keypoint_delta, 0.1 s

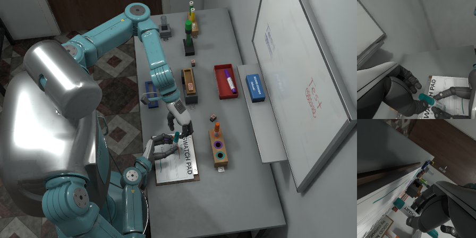R -57 1258 625, 93 18 31, -33 6 94, 13, tips 14 31 125, 21 59 125, 4 60 126. L -39 1170 635, -16 98 -13, -78 -4 62, 28, tips 15 -25 124, 21 -69 126, 4 -68 125. Base. Camera 1326, -3 86 51, 100 3 0

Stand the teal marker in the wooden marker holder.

R500500500496501512504499488t502517495i499488495m500495498 L498512498496500503503500497t500500500i500500500m500500500 B500500500
